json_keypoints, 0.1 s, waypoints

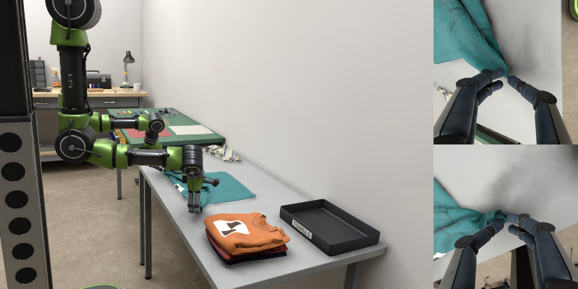R 443 -226 831, 7 9 -99, -50 -86 -11, 5, tips 0 -12 144, 12 11 145, -12 11 146. L 442 217 831, 44 0 -90, -82 41 -40, 6, tips 0 12 144, 12 -11 146, -12 -11 146. Base. Camera 45 -1235 1372, 41 87 -27, 91 -41 5
{"right": {"points": [434.3, -236.5, 949.9, 449.0, -215.3, 832.1, 436.4, -236.9, 829.3], "thumb": [0.0, -11.7, 143.9], "index": [11.5, 10.5, 145.5], "middle": [-11.5, 10.7, 145.8]}, "left": {"points": [388.6, 217.7, 939.1, 431.2, 222.7, 826.3, 452.3, 212.1, 836.7], "thumb": [0.0, 11.8, 144.1], "index": [11.5, -11.2, 145.7], "middle": [-11.5, -11.2, 145.8]}, "base": [0.0, 0.0, 0.000]}

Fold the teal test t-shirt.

{"right": {"points": [430.4, -241.9, 949.0, 448.2, -215.8, 831.8, 430.1, -246.7, 827.7], "thumb": [0.0, -18.6, 145.5], "index": [11.5, 17.3, 146.6], "middle": [-11.5, 17.1, 146.5]}, "left": {"points": [381.8, 220.2, 939.7, 420.2, 227.3, 824.9, 449.5, 212.6, 839.4], "thumb": [0.0, 18.3, 145.7], "index": [11.5, -17.2, 146.3], "middle": [-11.5, -17.0, 146.4]}, "base": [0.0, -0.2, 0.000]}
